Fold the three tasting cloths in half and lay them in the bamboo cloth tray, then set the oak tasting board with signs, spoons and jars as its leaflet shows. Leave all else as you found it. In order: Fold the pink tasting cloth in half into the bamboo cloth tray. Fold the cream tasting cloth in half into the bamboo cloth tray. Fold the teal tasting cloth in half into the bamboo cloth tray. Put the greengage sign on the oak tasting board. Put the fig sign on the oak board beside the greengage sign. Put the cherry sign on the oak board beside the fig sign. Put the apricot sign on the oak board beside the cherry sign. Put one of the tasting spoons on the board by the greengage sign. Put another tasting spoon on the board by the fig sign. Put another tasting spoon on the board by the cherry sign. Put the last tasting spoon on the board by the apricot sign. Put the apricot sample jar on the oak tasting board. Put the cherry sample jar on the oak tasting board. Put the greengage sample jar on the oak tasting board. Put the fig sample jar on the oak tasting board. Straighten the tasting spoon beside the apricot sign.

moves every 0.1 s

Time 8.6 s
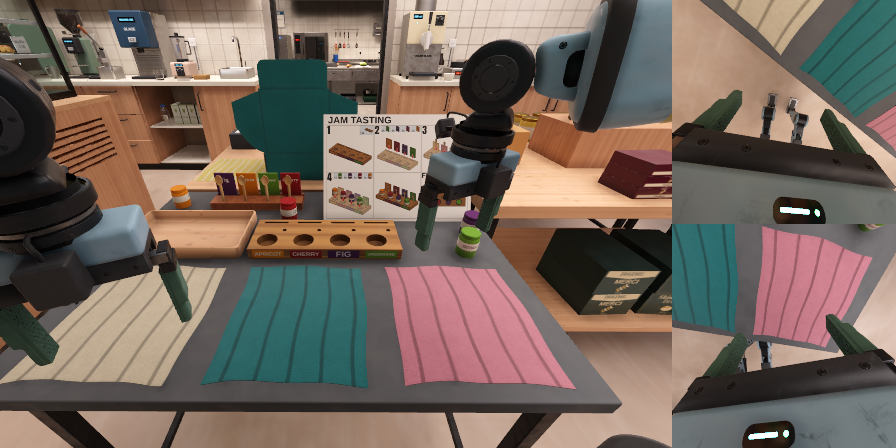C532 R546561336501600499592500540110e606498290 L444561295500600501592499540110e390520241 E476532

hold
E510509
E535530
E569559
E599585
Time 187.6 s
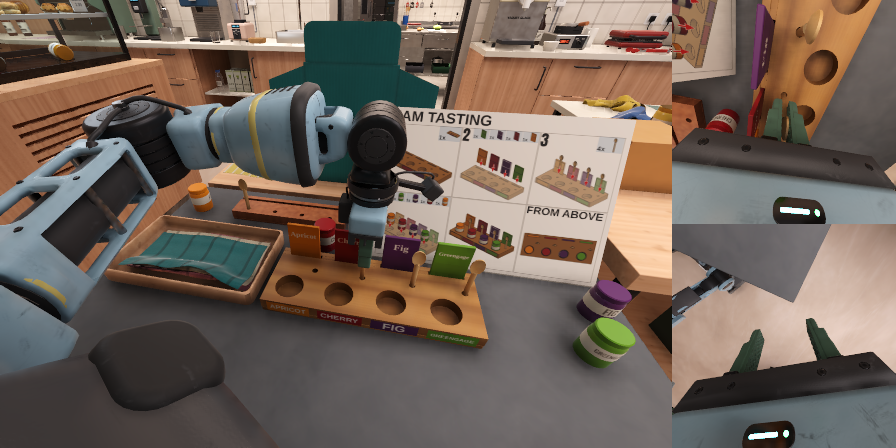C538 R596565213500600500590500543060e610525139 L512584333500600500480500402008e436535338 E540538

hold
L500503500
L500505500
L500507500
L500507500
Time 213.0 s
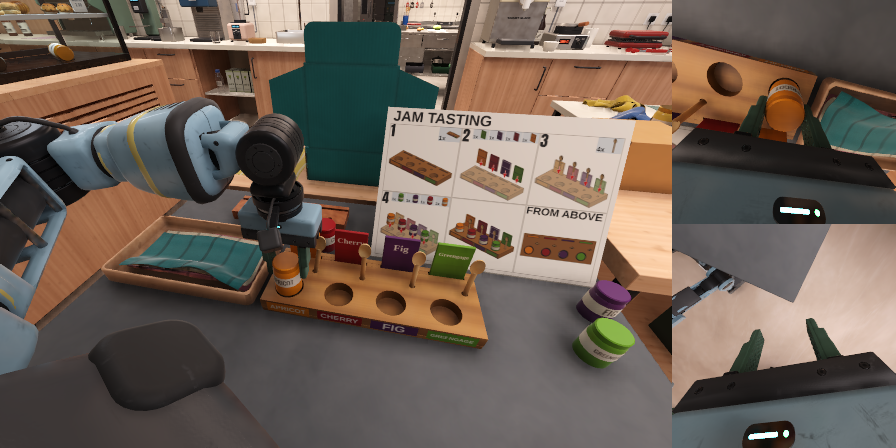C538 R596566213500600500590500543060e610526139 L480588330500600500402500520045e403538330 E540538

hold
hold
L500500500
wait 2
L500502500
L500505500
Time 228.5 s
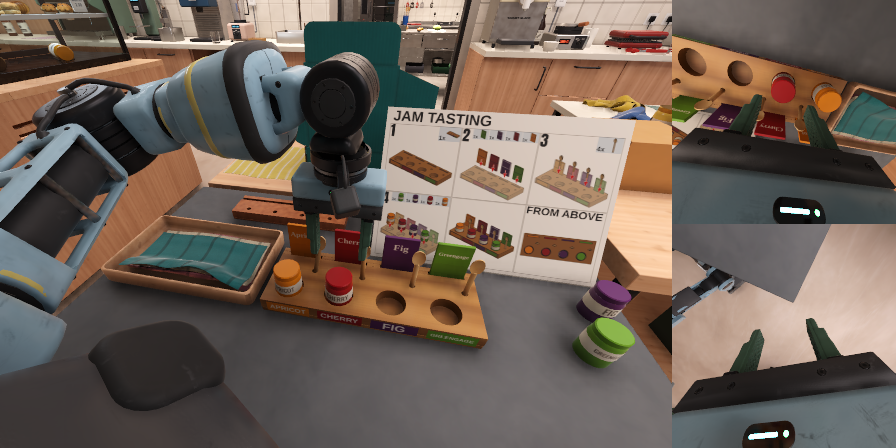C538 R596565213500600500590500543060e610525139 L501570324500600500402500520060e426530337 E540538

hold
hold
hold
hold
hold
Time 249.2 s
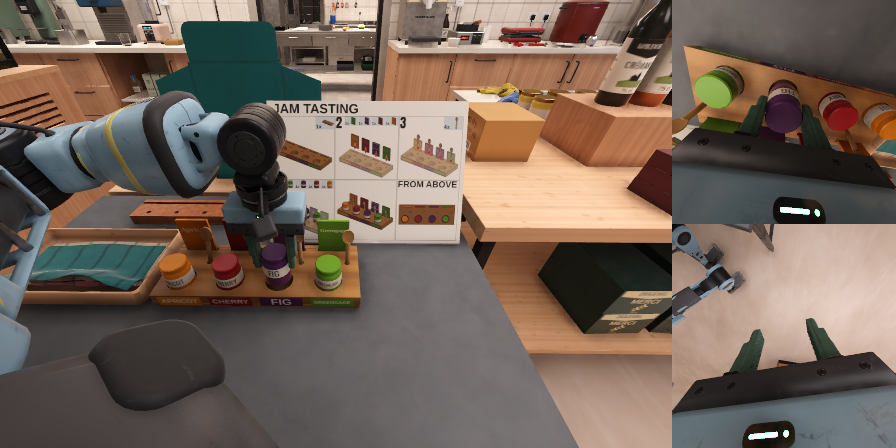C538 R596566213500600500590500543060e610526139 L474585332500600500400500501046e398539327 E540538

L501503500
L500504500
L500504500
L500504500
hold
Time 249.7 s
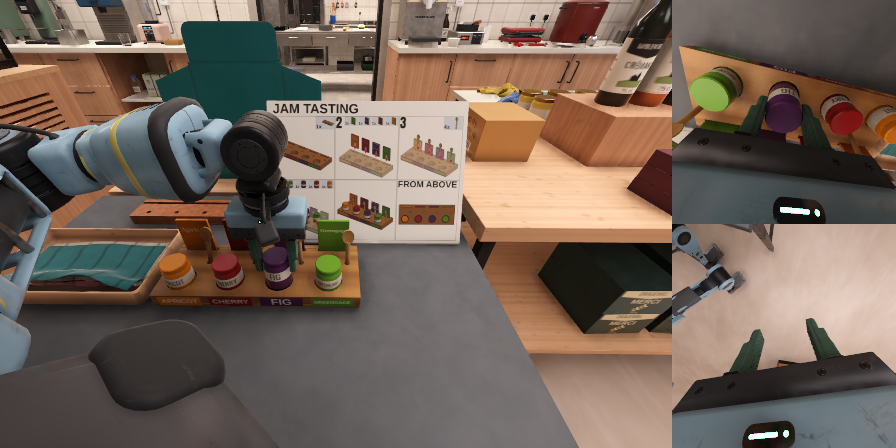C538 R596566213500600500590500543060e610526139 L475587332500600500400500501046e398540327 E540538

hold
hold
L500502500
L500505500
L500506499
L500506500
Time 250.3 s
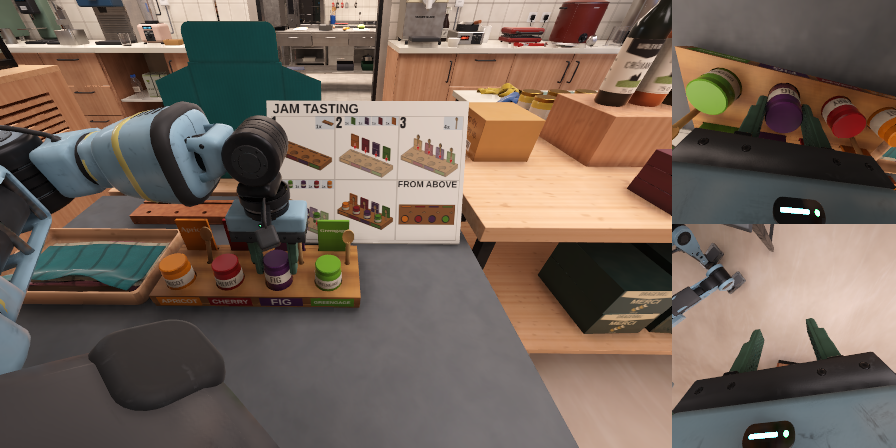C538 R596566213500600500590500543060e610526139 L475589332500600500400500501046e398540327 E540538

L500505500
L500505500
L500503500
hold
hold
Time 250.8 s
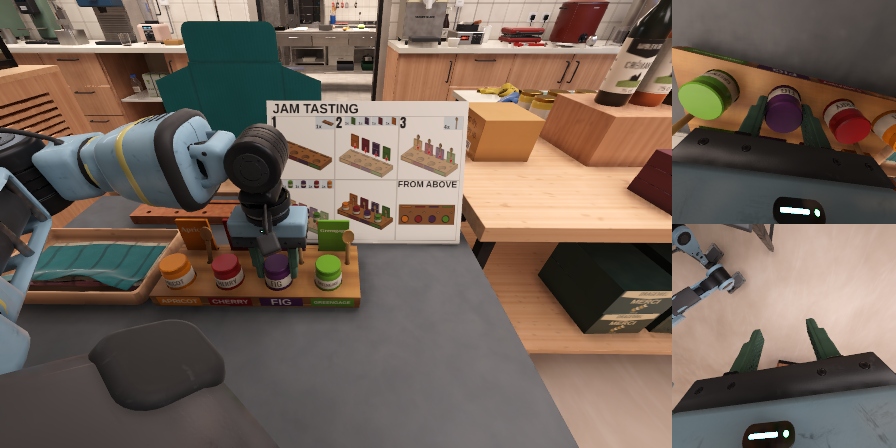C538 R596566213500600500590500543060e610526139 L475591332500600500400500501046e398541327 E540538

L500501500
L500502500
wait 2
L500501500500500500514
L500500500
hold
L500497500
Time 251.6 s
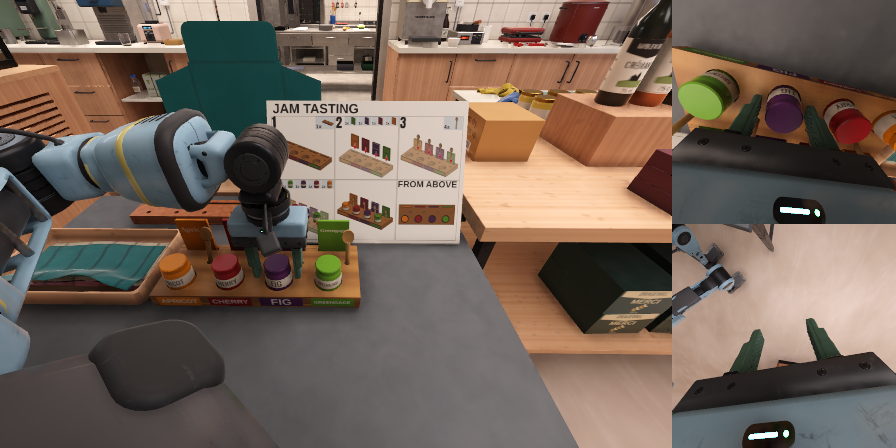C538 R596566213500600500590500543060e610526139 L475591332500600500400500501060e398541327 E540538

L500486500e500493500
L500475500
L500469500
L500469500
L501469500
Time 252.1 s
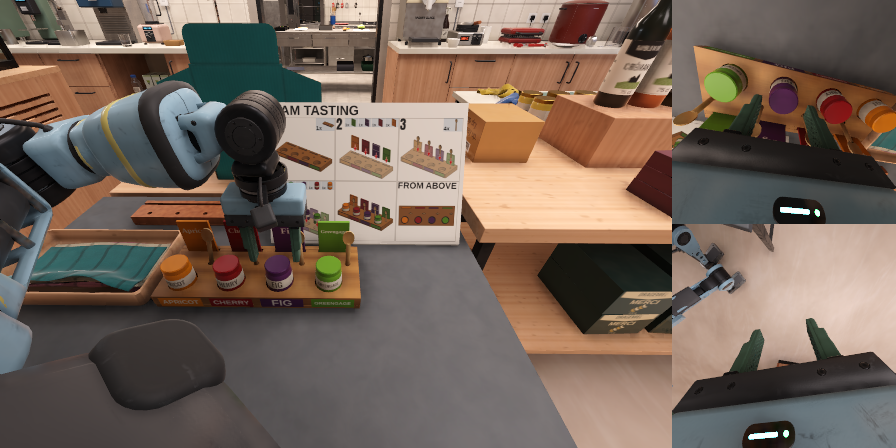C538 R596567213500600500590500543060e610526139 L475579332500600501400500501060e399538328 E540538

L501471500
L500482500
L500494500
hold
hold
hold
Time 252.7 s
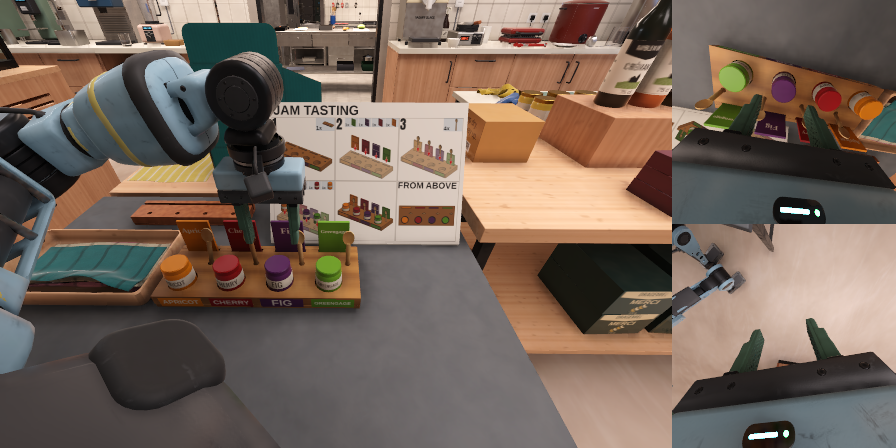C538 R596566213500600500590500543060e610526139 L475571332500600500400500501060e401536328 E540538

R500500500500500500517 L500495497500500500517
R500500500500500500533 L501489494500500500534
L501486493
R500500500500500500535 L501487493500500500528e502493500
L501487493e502492500
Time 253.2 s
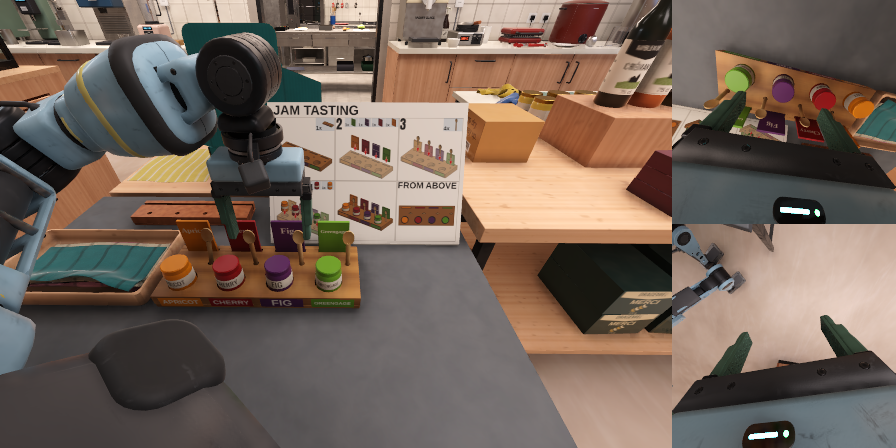C538 R596566213500600500590500543104e610526139 L475566329500600501400500501107e401534329 E540538

L501487493
L501492496
hold
hold
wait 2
B496501504
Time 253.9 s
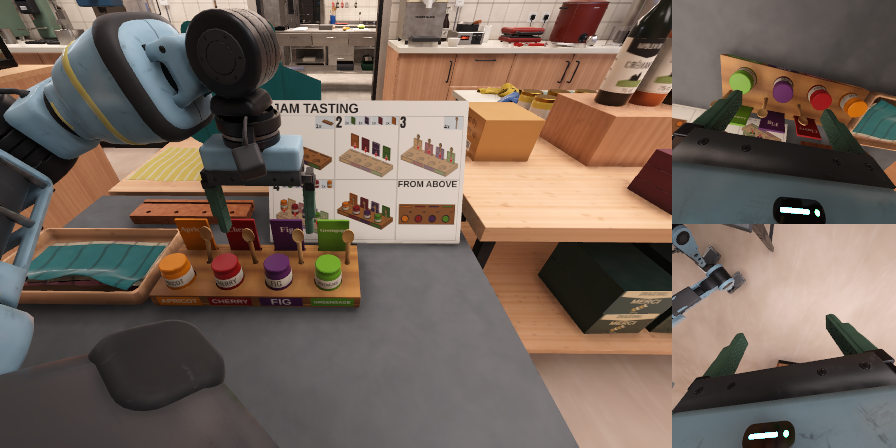C538 R596565213500600500590500543110e610525139 L475562327500600500400500501110e402531329 E540538

B486502517
B472502534
B458502550
B449503560
B445503565
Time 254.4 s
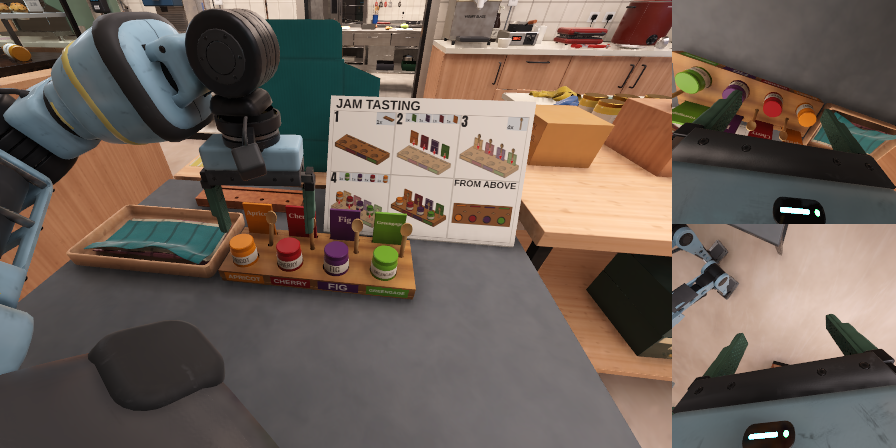C538 R596565213500600500590500543110e610525139 L475562327500600500400500501110e402531329 E540538

B446503565
B451503559
B461502547
B474502531
B489501514
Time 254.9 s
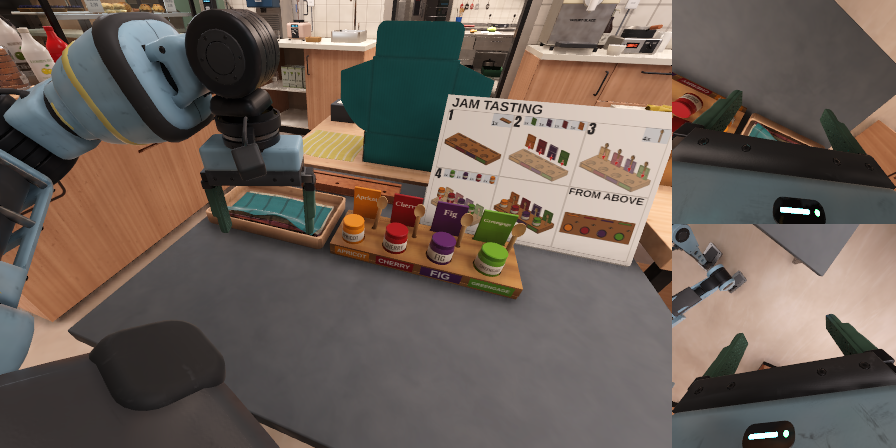C538 R596565213500600500590500543110e611526139 L475562328500600501400500501110e403532330 E540538

hold
hold
hold
hold
hold
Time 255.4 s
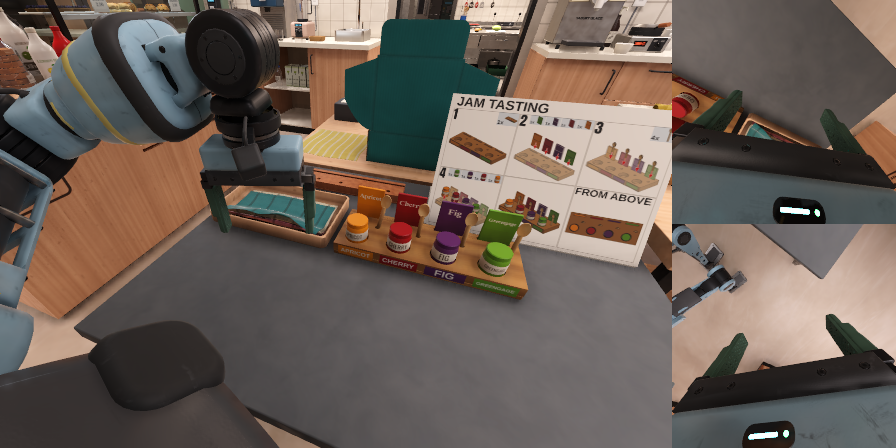C538 R596565213500600500590500543110e610525139 L475562328500600500400500501110e402531329 E540538

hold
hold
E494498
E476492
E457486
E450483
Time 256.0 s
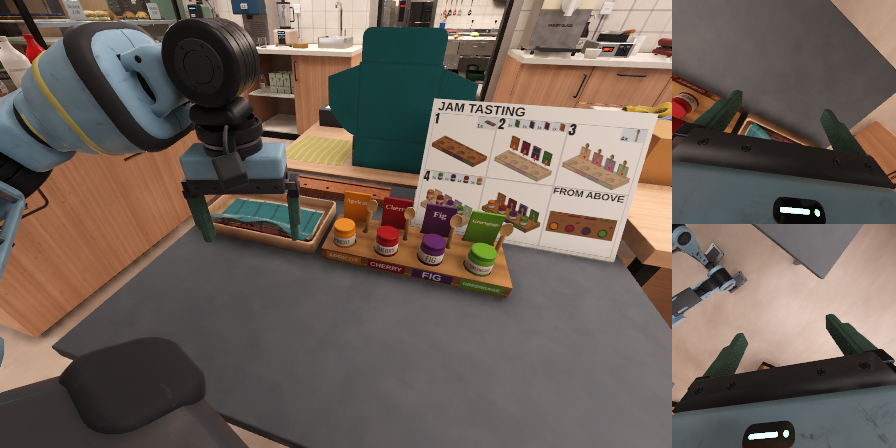C536 R597566220500600500587500550110e617526147 L467562325500600500400500493110e395532321 E536537

E462487
hold
hold
hold
hold
